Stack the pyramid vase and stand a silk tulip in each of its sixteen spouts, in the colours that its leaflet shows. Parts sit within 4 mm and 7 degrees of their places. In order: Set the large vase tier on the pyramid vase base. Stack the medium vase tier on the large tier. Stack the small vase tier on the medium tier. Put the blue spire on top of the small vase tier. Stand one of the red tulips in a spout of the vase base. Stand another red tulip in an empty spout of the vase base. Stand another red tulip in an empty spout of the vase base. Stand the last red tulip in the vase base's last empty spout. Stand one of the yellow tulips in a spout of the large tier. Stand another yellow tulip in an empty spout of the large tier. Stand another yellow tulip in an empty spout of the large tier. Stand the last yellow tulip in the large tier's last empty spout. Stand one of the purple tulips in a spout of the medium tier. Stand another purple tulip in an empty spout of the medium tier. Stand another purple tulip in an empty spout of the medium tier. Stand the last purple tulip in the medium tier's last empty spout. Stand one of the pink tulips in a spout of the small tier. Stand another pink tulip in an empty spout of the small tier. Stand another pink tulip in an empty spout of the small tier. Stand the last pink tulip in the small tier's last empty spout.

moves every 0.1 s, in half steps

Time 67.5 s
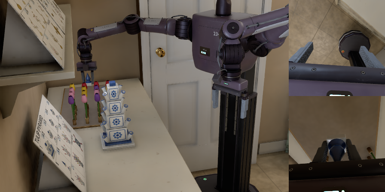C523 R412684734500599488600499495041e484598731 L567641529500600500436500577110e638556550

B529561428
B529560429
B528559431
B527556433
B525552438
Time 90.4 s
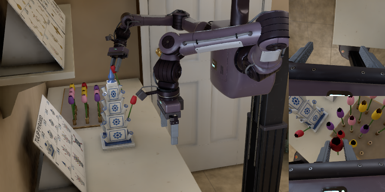C523 R453650682476581447425520563029e545594720 L514641496500600500479500598110e586556482

R511500398513550466500
R491514396513554468500
R475520397511556472500
R457526399509560476500e410464431
R439530404509560482500
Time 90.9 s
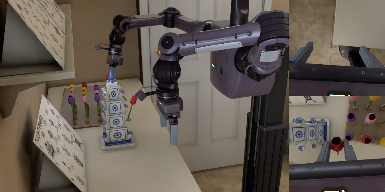C523 R448654654480593468474526593029e529587710 L513641495500600500479500598110e586556482

R423530416508556490500
R414530427506550496500
R416524445502536502500
R427518462496520506500
R445512480494508508500
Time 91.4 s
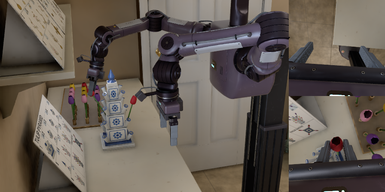C523 R426662635474595481513523596029e509586685 L513641495500600500479500598110e586556482

R462508491496500510500
R480508497498500508500
R494508498498500504500
R500504500
R502500502
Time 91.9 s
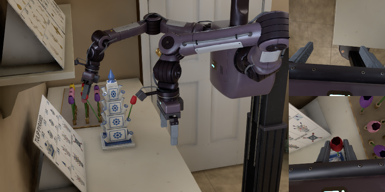C523 R420665633470593479512526596029e508589683 L513641495500600500479500598110e586556482

R502498502500500502500
hold
R504498502
hold
hold
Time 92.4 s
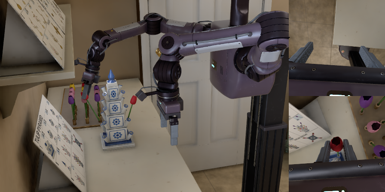C523 R420665633469593479511526596029e508589683 L513641495500600500479500598110e586556482

R506504502
R512512500
R516520496
R518524491498500500500
R518528491
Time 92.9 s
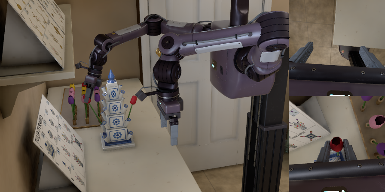C523 R423670632469593478512526596029e508591685 L513641495500600500479500598110e586556482

R518528491
R516524492
R516524494e496502492
R514518496e496502492
R510508496
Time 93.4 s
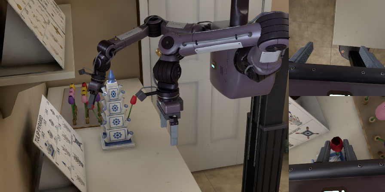C523 R427676630469592478512526596029e509593686 L513641495500600500479500598110e586556482

R506504500
hold
hold
R502498500500500500500
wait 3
R502498500500500500518
hold
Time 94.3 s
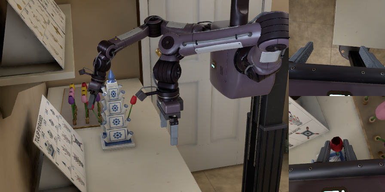C523 R427676630468592479512526596029e509593686 L513641495500600500479500598110e586556482

hold
hold
hold
hold
R506494504
R510484506500500498500
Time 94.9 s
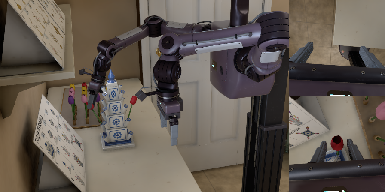C523 R427676630468592478512526596047e509593687 L513641495500600500479500598110e586556482

R516466508
R522440513498504498500
R525420519496516496500
R523418521490538488500
R519426527483556483500
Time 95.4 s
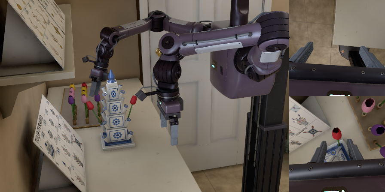C523 R432660634470593479527530592047e513587692 L514641495500600500479500598110e586556482

R517436535481564481500
R515444544481566481500
R514454554481568483500e516480515
R514464560482568485500e521478519
R514472564482568485500e523478519
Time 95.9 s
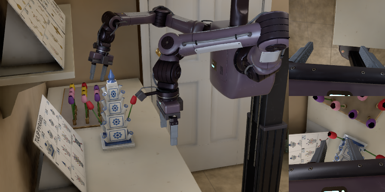C523 R435645647472594480580534550047e519583698 L513641495500600500479500598110e586556482

R512478568484570485500e523478517
R508484572484570486500e521488517
R504494576484570488500
R500500578484570490500
R494506578484570492500
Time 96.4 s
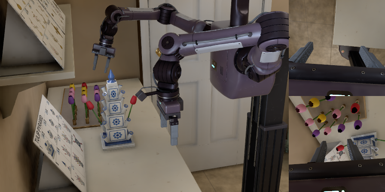C523 R437642667471594483595526483047e526582705 L513641495500600500479500598110e586556482

R490512578484570492500
R484516577482570495500
R476524575482570499500
R466530571482568501500
R458538567482568501500e484512488
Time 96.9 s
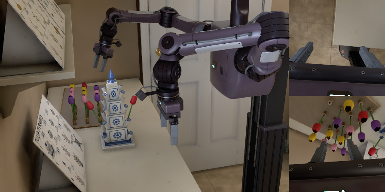C523 R430649689465593488563514424047e528587708 L513641495500600500479500598110e586556482

R452546556482566503500e475512481
R445552542484558504500e469524475
R449554528486546504500
R458550513490532504500
R470542503494520504500
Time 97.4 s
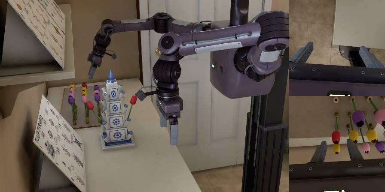C523 R416663700459591493518501402047e520593702 L513641495500600500479500598110e586556482

R484524498
R496510496
R502502496500500500500
hold
R502498498
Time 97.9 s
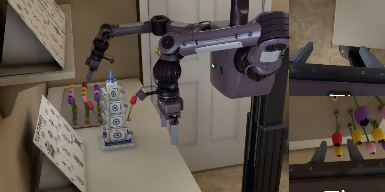C523 R414667699458590494514500401047e518595700 L513641495500600500479500598110e586556482

hold
hold
R498504498500500502500
R492512498
R488524496500498502500
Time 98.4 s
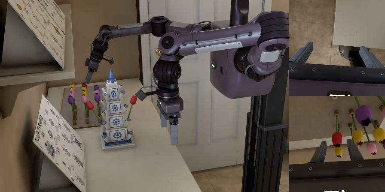C523 R412669699457590494514500401047e517596698 L513641495500600500479500598110e586556482

R484536494
R482540495
R484536496500500500479
R492524496
R498510498
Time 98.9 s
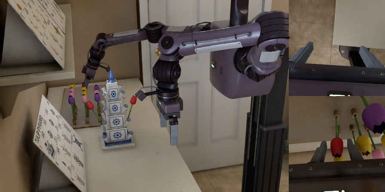C523 R407679698457590493515500401047e511602690 L513641495500600500479500598110e586556482

hold
hold
hold
R504498498
hold
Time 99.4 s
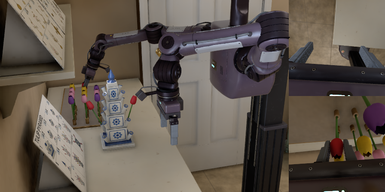C523 R407679699457590493515500401029e510602689 L513641495500600500479500598110e586556482

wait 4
R506498500
hold
hold
hold
R506484498
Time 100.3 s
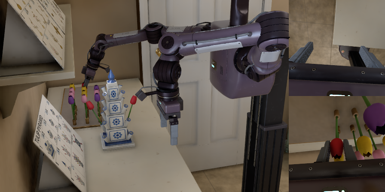C523 R407679699457590493515500401029e510602689 L513641495500600500479500598110e586556482

R506464498
R506432500
R506406498
R510386494
R514376488500498498500
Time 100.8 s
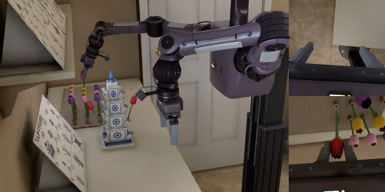C523 R407659698457590493515500401029e512593691 L513641495500600500479500598110e586556482

R527378475506484496500
R543386461512468498500e518436507
R562398450516458498500e537442529
R578412440520454497500e541444531
R586428429520450497500e545450529
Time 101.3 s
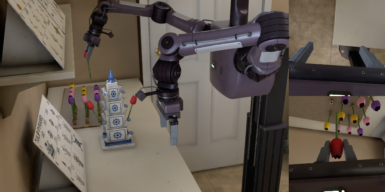C523 R420629687461592492544511411029e520576697 L513641495500600500479500598110e586556482

R592444423518450497500e545454525
R594458419518450497500e543462521
R595466415518450497500e538464513
R597474411516450498500e532470509
R597480411516452500500e530468503
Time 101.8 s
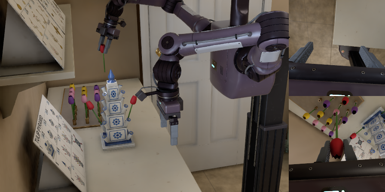C523 R445617665465593491579524443029e533566704 L513641495500600500479500598110e586556482

R595488409516454500500e524472499
R595494407514454500500e512478494
R595500405514454500500e504480488
R591504405514454500500e497478480
R589512401514456500500e489474472
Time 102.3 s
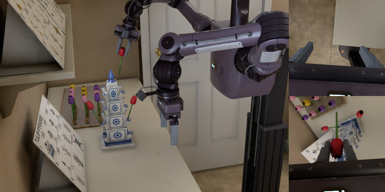C523 R470616640468594491594530486029e538560703 L513641495500600500479500598110e586556482

R587518401514456500500e485470464
R583526399514456502500e479468455
R579534400512458502500e474468443
R573542398512458500500e468470431
R567552398512460500500e459474417
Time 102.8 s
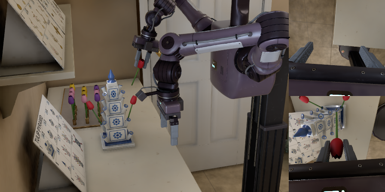C523 R491624613470595492591531528029e533551690 L513641495500600500479500598110e586556482

R555566402510464502500e453482405
R541578409508468502500e451494399
R524586423506480500500e449510404
R506590442502492502500e445532418
R491590464
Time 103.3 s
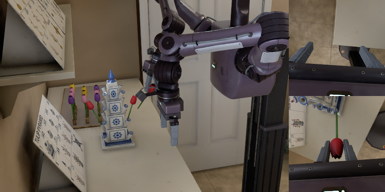C523 R499645590470595493581529550029e520551664 L513641495500600500479500598110e586556482

R479586483
R476574499
R478560507
R486538506
R494518506
